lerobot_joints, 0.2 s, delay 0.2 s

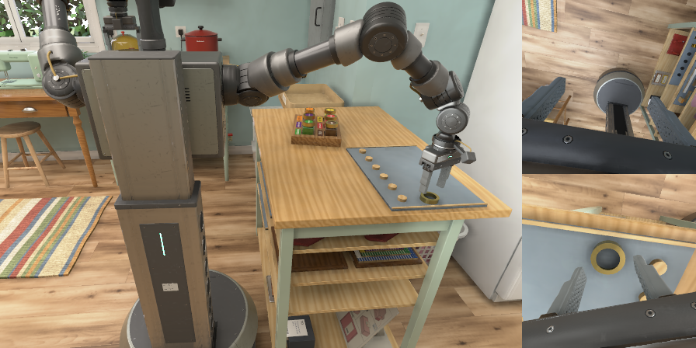R joints 44 132 -112 82 -33 35 30, -109 -782 897, 0 0 -100, -39 92 0, 64. L joints 145 16 -133 83 -77 54 142, 536 236 1181, 0 0 -100, 0 -100 0, 110. Torso joints 663. Base. Camera -893 -234 1390, 87 -5 -49, -6 -100 1
{"right_j1.pos": 44.0, "right_j2.pos": 132.4, "right_j3.pos": -111.9, "right_j4.pos": 82.5, "right_j5.pos": -33.1, "right_j6.pos": 35.3, "right_j7.pos": 30.1, "right_grip.pos": 58, "left_j1.pos": 145.0, "left_j2.pos": 15.6, "left_j3.pos": -133.2, "left_j4.pos": 82.7, "left_j5.pos": -77.2, "left_j6.pos": 54.3, "left_j7.pos": 142.4, "left_grip.pos": 100, "t1.pos": 663.2, "forward.pos": 0.0, "left.pos": 0.0, "turn_left.pos": 0.0}

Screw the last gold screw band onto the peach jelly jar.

{"right_j1.pos": 47.8, "right_j2.pos": 130.0, "right_j3.pos": -115.7, "right_j4.pos": 81.4, "right_j5.pos": -31.9, "right_j6.pos": 32.8, "right_j7.pos": 30.3, "right_grip.pos": 58, "left_j1.pos": 145.0, "left_j2.pos": 15.7, "left_j3.pos": -133.2, "left_j4.pos": 82.7, "left_j5.pos": -77.2, "left_j6.pos": 54.3, "left_j7.pos": 142.3, "left_grip.pos": 100, "t1.pos": 663.3, "forward.pos": 0.1, "left.pos": 0.0, "turn_left.pos": 0.0}
